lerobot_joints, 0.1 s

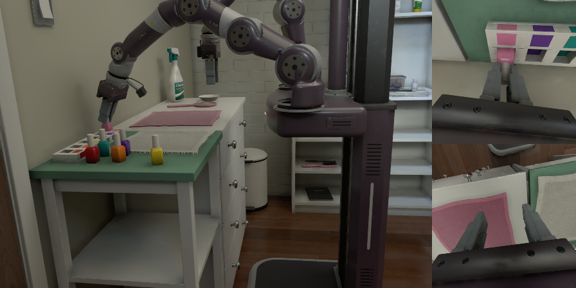R joints -16 7 -4 128 0 49 16, 338 -110 962, 0 0 -100, 0 100 0, 60. L joints -13 60 -13 76 -2 32 3, 667 54 865, 42 -8 -90, 18 98 0, 15. Torso joints 597. Base. Camera 106 1227 1086, 16 -95 -25, -99 -16 -4
{"right_j1.pos": -16.0, "right_j2.pos": 6.6, "right_j3.pos": -4.3, "right_j4.pos": 128.1, "right_j5.pos": -0.1, "right_j6.pos": 49.5, "right_j7.pos": 16.0, "right_grip.pos": 64, "left_j1.pos": -12.9, "left_j2.pos": 60.0, "left_j3.pos": -13.2, "left_j4.pos": 75.5, "left_j5.pos": -1.7, "left_j6.pos": 32.0, "left_j7.pos": 3.5, "left_grip.pos": 16, "t1.pos": 597.0, "forward.pos": 0.0, "left.pos": 0.0, "turn_left.pos": 0.0}

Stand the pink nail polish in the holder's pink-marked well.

{"right_j1.pos": -16.0, "right_j2.pos": 6.7, "right_j3.pos": -4.3, "right_j4.pos": 128.1, "right_j5.pos": -0.1, "right_j6.pos": 49.5, "right_j7.pos": 16.0, "right_grip.pos": 64, "left_j1.pos": -12.9, "left_j2.pos": 60.0, "left_j3.pos": -13.2, "left_j4.pos": 75.5, "left_j5.pos": -1.7, "left_j6.pos": 32.1, "left_j7.pos": 3.5, "left_grip.pos": 32, "t1.pos": 596.8, "forward.pos": 0.0, "left.pos": 0.0, "turn_left.pos": 0.0}
